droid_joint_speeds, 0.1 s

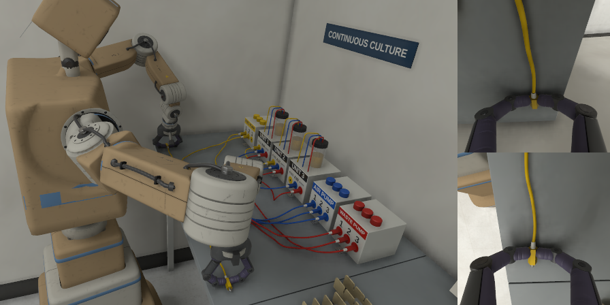R joints 119 72 -132 131 -72 -5 159, 261 -408 -2, 0 0 -100, 97 -25 0, 6, tips 0 -12 128, 0 10 129. L joints 109 18 -132 107 -75 -2 163, 386 325 -1, 8 41 -91, -98 19 0, 8, tips 0 13 128, 0 -11 129. Torso joints 424. Base. Camera -52 -866 635, 47 75 -46, 86 -50 7

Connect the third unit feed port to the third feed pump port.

[0.28, 0.03, 0.15, 0.14, -0.30, 0.27, 0.15, 1.00, 0.000, 0.000, 0.000, 0.000, 0.000, 0.000, 0.18, 0.06, 0.08, 0.13, -0.10, 0.13, 0.01, 1.00, 0.000, -0.011, -0.010, 0.000, 0.010, -0.010, 0.000, 0.000, 0.000, 0.00]
